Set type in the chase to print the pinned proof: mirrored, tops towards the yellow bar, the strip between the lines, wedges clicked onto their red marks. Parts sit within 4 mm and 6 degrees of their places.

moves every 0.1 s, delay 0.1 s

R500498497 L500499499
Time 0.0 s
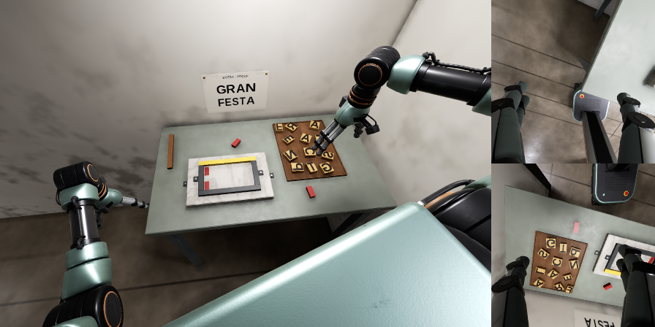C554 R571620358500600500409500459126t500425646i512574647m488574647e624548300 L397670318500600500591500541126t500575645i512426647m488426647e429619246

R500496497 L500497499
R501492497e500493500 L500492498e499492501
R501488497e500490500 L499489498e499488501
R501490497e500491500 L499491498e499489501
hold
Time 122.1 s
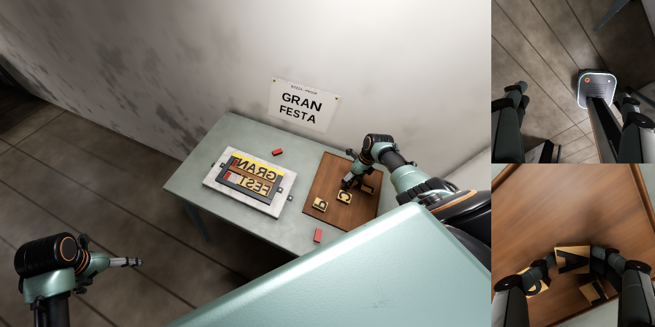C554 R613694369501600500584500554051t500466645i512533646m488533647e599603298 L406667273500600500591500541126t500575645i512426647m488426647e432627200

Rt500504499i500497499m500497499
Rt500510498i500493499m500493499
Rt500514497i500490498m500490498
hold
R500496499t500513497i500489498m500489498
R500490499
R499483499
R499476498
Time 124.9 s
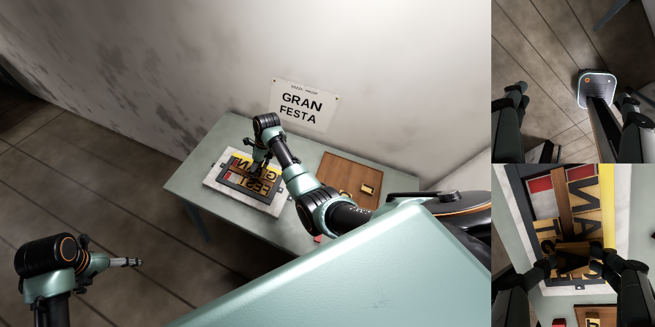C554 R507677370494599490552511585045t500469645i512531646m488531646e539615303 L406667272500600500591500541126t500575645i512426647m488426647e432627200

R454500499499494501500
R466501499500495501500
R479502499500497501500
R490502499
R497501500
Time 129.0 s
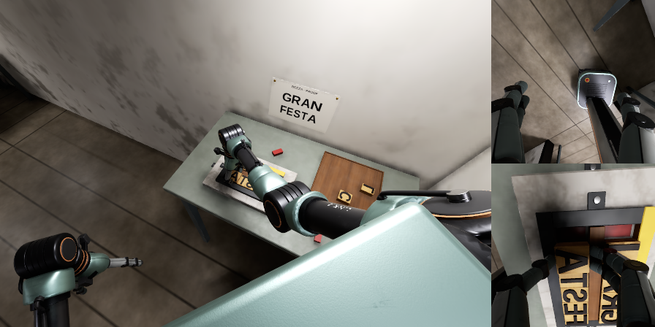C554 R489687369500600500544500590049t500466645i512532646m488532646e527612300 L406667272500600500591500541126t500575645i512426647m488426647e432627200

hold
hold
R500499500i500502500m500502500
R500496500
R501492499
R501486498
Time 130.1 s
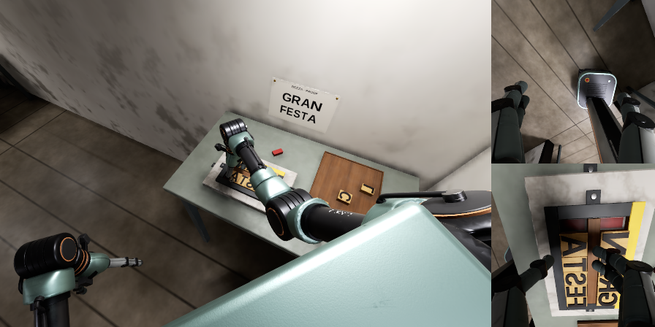C554 R493678366500600500544500590055t500463645i512536646m488536646e531618293 L406667272500600500591500541126t500575645i512426647m488426647e433627200

R546499465500499500500
R552499460500499500500
R557500456500498500500
R557500456
R557499456499498500500
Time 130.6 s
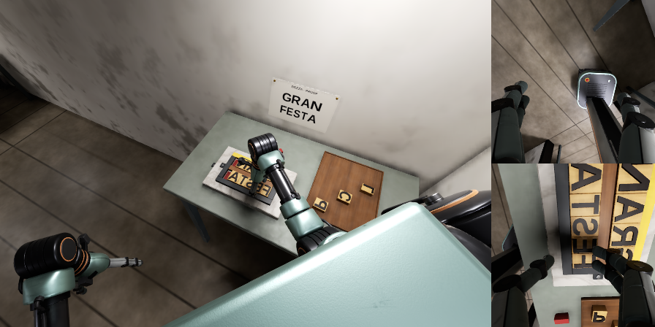C554 R519677347500600501541499591055t500463645i512536646m488536646e555628272 L406667273500600500591500541126t500575645i512426647m488426647e432627200

R558500456
R557500457500499500500
R558501456500499500500
R553503459499498500500
R549508461
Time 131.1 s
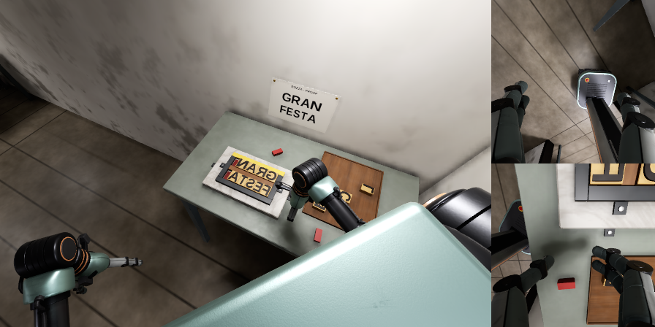C554 R549678324500600501539499592055t500463645i512536646m488536646e598615257 L406667273500600500591500541126t500575645i512426647m488426647e432627200

R541513467
R530515476500499500500
R519513485
R510510492
R505506496
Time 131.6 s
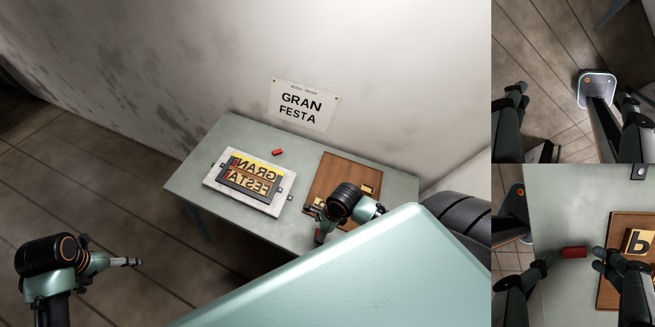C554 R566684311500600500537500593055t500463645i512536646m488536646e615600255 L406667273500600500591500541126t500575645i512426647m488426647e431627200

R501503498
hold
hold
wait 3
R499499500
hold
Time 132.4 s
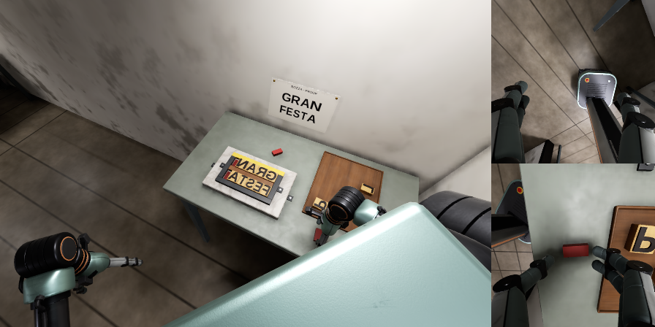C554 R567686311500600500537500593055t500463645i512536646m488536646e615600254 L406667273500600500591500541126t500575645i512426647m488426647e432627200

R499499500
hold
hold
R501506499
R502512500
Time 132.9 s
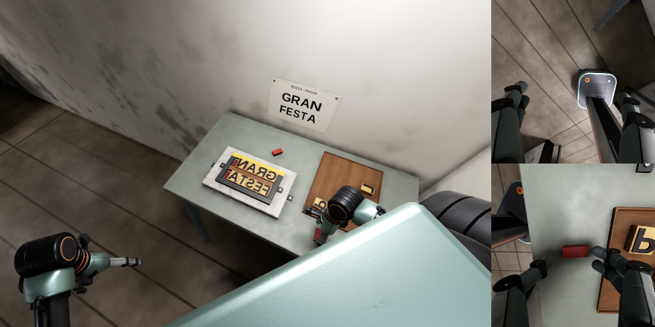C554 R567686311500600500537500593055t500463645i512536646m488536646e615600254 L406667273500600500591500541126t500575645i512426647m488426647e432627200

R502514500500499500500
R502513501
R502511501
R501509499
R500507498
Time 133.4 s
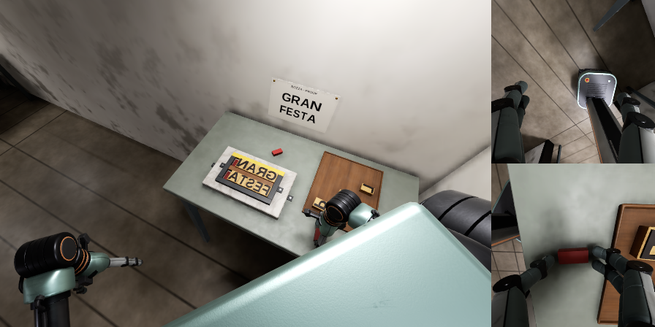C554 R568693312500600500536500593055t500463645i512536646m488536646e610605251 L406667273500600500591500541126t500575645i512426647m488426647e432627200

R500505499
hold
R500500500
hold
hold
Rt500504500i500496500m500496500
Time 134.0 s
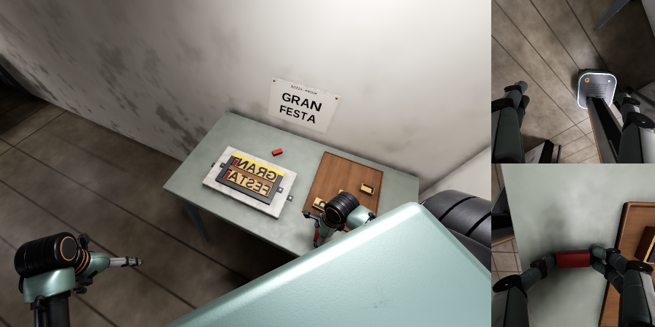C554 R568695312500600500536500593055t500463645i512536646m488536646e609607250 L406667273500600500591500541126t500575645i512426647m488426647e432627200

Rt500505500i500495500m500495500
Rt500505500
Rt500505500i500495500m500495500
Rt500504500i500495500m500495500
Rt500502500i500499500m500499500
Rt500507498i500496499m500495499
Rt500513496i500492498m500492498
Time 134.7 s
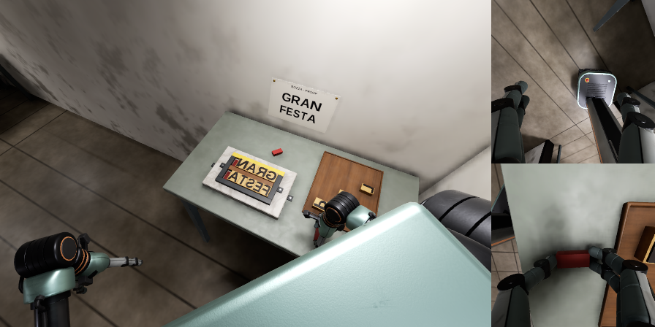C554 R568695312500600500536500593045t500468646i512531647m488531647e609607250 L406667273500600500591500541126t500575645i512426647m488426647e432627200

R500498499t500513496i500491498m500490498
R500494499t500513497i500490498m500489498
R500488499
R499480500
R497474501
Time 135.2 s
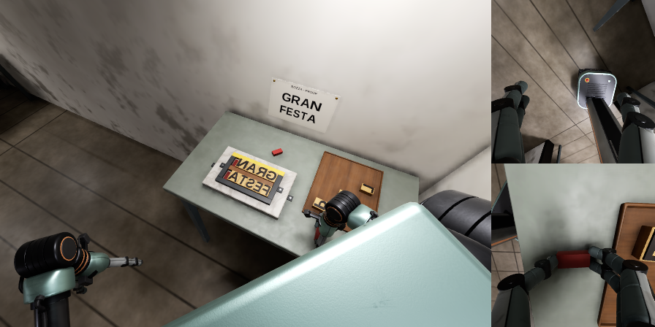C554 R568693312500600500536500593043t500470645i512530646m488530646e610605251 L406667273500600500591500541126t500575645i512426647m488426647e432627200

R491471507500501500500
R483471514500503500500
R472477525500505500500
R461483535500507500500
R452491543500509500500
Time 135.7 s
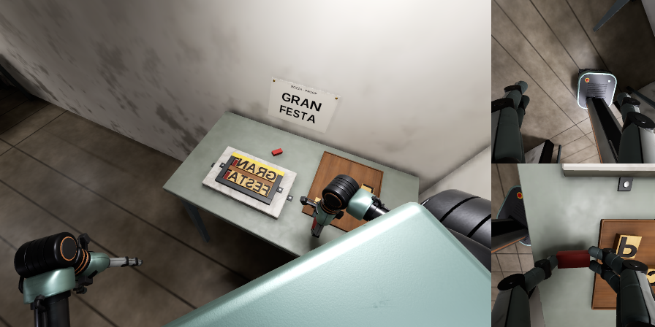C554 R561679318500600500540500592043t500470645i512530646m488530646e610605258 L406667273500600500591500541126t500575645i512426647m488426647e431627200

R447497547500510500500
R446499547500510500500
R452499542500508499500
R463500532501506499500
R474501522501505500500
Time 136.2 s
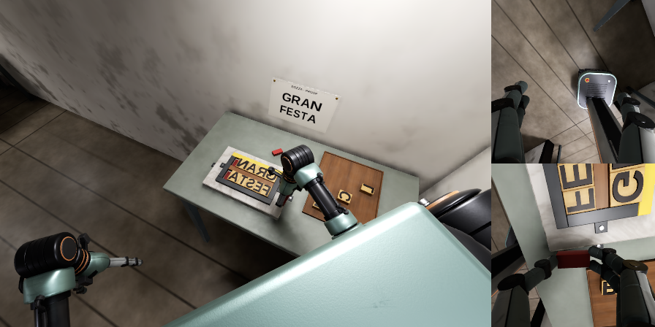C554 R533678343500600499556501583043t500470645i512530646m488530646e565627273 L406667273500600500591500541126t500575645i512426647m488426647e433627200

R486502513
R495502505
R499501501
R500500500
hold
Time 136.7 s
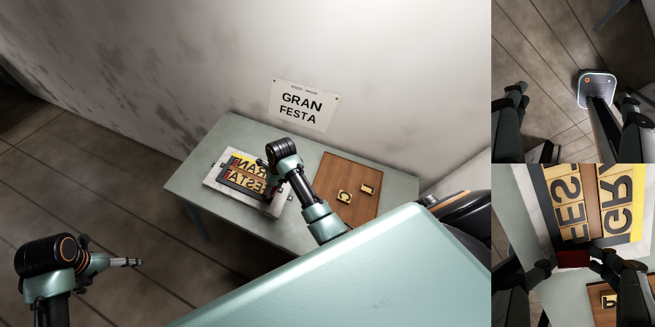C554 R526679348500600500559500581043t500470645i512530646m488530646e559627276 L406667273500600500591500541126t500575645i512426647m488426647e432627200

R500499499500501500500
hold
R501499499
hold
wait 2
R502499499
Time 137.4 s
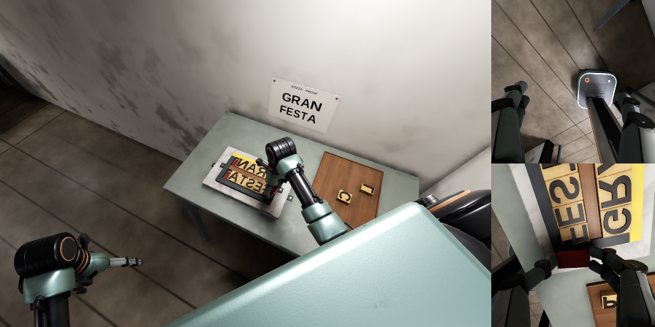C554 R527679348500600500559500580043t500470645i512530646m488530646e560627276 L406667273500600500591500541126t500575645i512426647m488426647e432627200

hold
hold
hold
B504501503
B515504512
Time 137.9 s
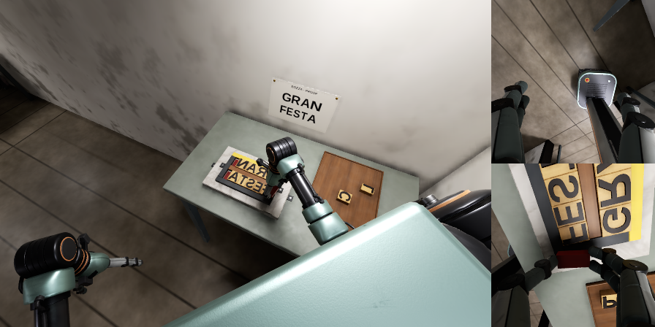C554 R527679349500600500559500580043t500470645i512530646m488530646e560627277 L406667273500600500591500541126t500575645i512426647m488426647e432627200

B530509523
B543513533
B550516539
B551516540
R498500499 B545515535
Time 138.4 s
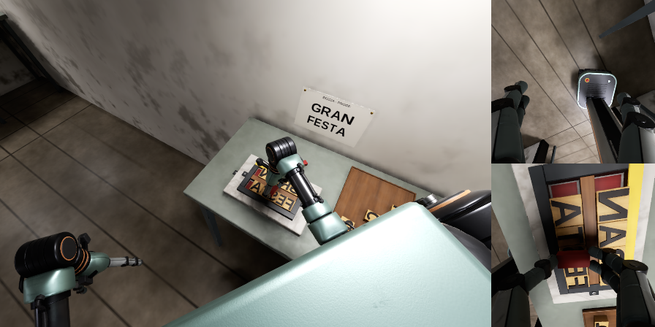C554 R527679348500600500559500580043t500470645i512530646m488530646e560627275 L406667272500600499591500541126t500575645i512426647m488426647e432627199

B533511526
B516505514
hold
hold
hold
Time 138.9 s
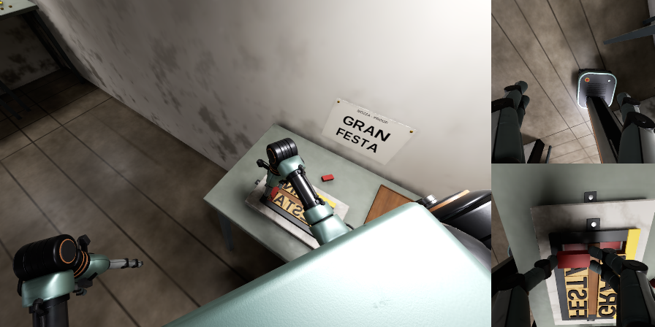C554 R528679347500600500559500580043t500470645i512530646m488530646e561627275 L407666272500600500591500541126t500575645i512426647m488426647e432627199

hold
hold
hold
hold
hold
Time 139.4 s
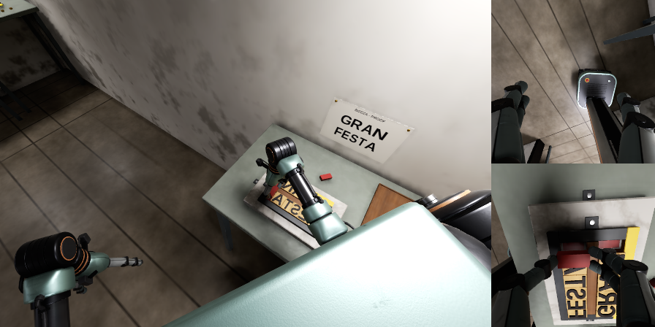C554 R527679348500600500559500580043t500470645i512530646m488530646e561627275 L406667273500600499591500541126t500575645i512426647m488426647e433627199

hold
R501500499
R499505501
R498509501
R498510501
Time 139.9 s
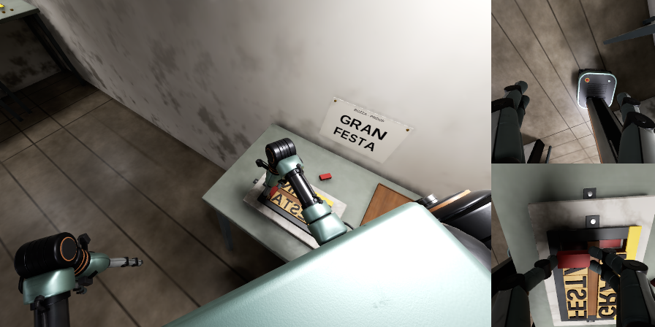C554 R526681348500600500559500580043t500470645i512530646m488530646e559627276 L406667273500600500591500541126t500575645i512426647m488426647e432627200

R499510501
R500508500
R500507499
R500505499
R500503499500499500500
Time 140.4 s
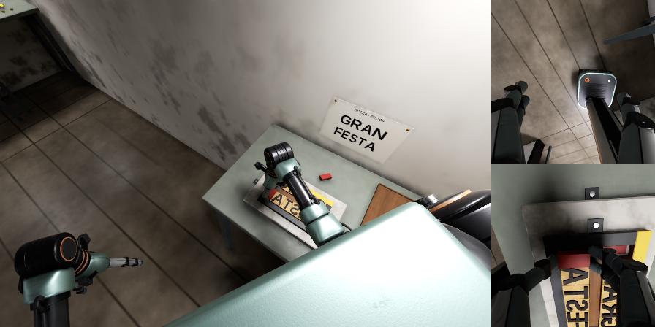C554 R526685349500600500559500581043t500470645i512530646m488530646e558627276 L406667273500600500591500541126t500575645i512426647m488426647e432627200

hold
hold
hold
hold
hold
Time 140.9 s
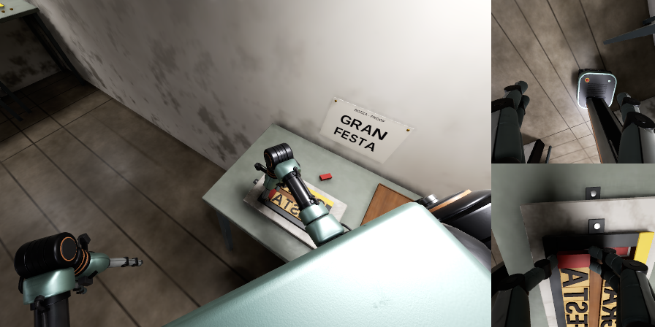C554 R526686349500600500559500581043t500470645i512530646m488530646e558627276 L406667273500600500591500541126t500575645i512426647m488426647e432627200

hold
R499499499
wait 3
Rt500506499i500495499m500494499
Rt500499500i500499500m500499500
Rt500499500i500502500m500502500
Rt500498500i500502500m500502500
Ri500502500m500502500
hold
